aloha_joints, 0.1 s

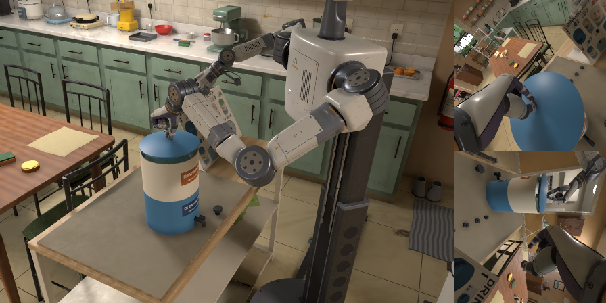R joints 92 125 -113 125 114 -24 -105, 358 -483 1158, 63 -31 -71, 45 90 0, 19, tips 14 23 124, 15 70 126, 7 44 74, -10 41 66, -21 39 59. L joints 55 -1 -57 87 48 -76 2, 514 -170 1164, 0 -3 -100, -42 91 -3, 0, tips 16 -39 124, 16 -57 126, 7 -45 63, -10 -43 56, -22 -42 51. Torso joints 918. Base. Camera 722 1020 1776, -29 -82 -49, -95 32 3
[0.959, -0.012, -0.988, 1.515, 0.837, -1.333, 0.036, 0.00, 0.016, -0.039, 0.124, 0.016, -0.057, 0.126, 0.007, -0.045, 0.063, -0.010, -0.043, 0.056, -0.022, -0.042, 0.051, 1.609, 2.177, -1.979, 2.187, 1.998, -0.412, -1.831, 0.20, 0.014, 0.023, 0.124, 0.015, 0.070, 0.126, 0.007, 0.044, 0.074, -0.010, 0.041, 0.066, -0.021, 0.039, 0.059, 0.918, 0.000, 0.000, 0.000]

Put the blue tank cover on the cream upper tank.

[0.935, 0.003, -0.984, 1.527, 0.832, -1.299, 0.025, 0.00, 0.017, -0.047, 0.121, 0.017, -0.049, 0.123, 0.007, -0.045, 0.062, -0.010, -0.043, 0.056, -0.021, -0.041, 0.052, 1.611, 2.178, -1.980, 2.185, 2.000, -0.414, -1.834, 0.20, 0.015, 0.023, 0.125, 0.015, 0.070, 0.126, 0.006, 0.044, 0.073, -0.010, 0.041, 0.066, -0.021, 0.039, 0.059, 0.918, 0.000, 0.000, 0.000]
